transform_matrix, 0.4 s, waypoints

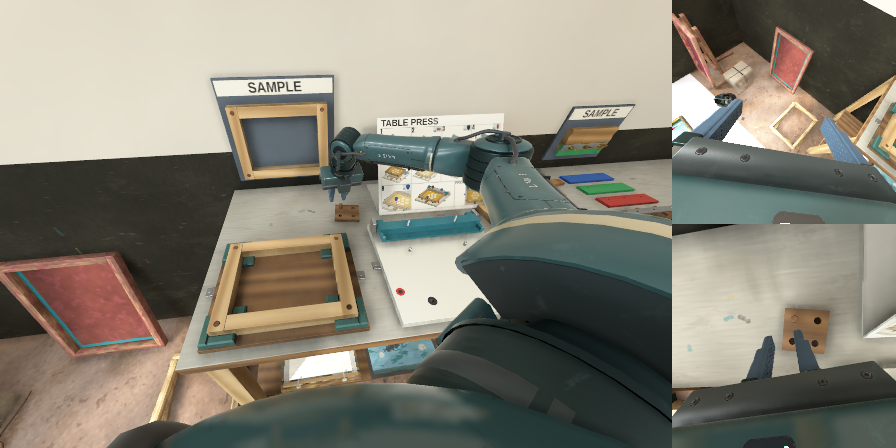R 579 -423 81, 33 -13 -94, -38 -93 -1, 28. L 330 418 320, 75 11 -66, 7 -99 -9, 110. Base. Head -37 41. Camera 96 -51 502, 60 -45 -66, -60 -80 0
right matrix: 0.867 -0.376 0.327 0.579 -0.355 -0.926 -0.126 -0.423 0.351 -0.007 -0.937 0.081; gripper: 0.028
left matrix: 0.661 0.074 0.747 0.330 -0.017 -0.993 0.114 0.418 0.750 -0.088 -0.655 0.320; gripper: 0.110
base: 0.000 0.000 0.000
head: -0.649 0.719

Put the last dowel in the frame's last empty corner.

right matrix: 0.853 -0.413 0.319 0.577 -0.388 -0.911 -0.142 -0.444 0.349 -0.003 -0.937 0.080
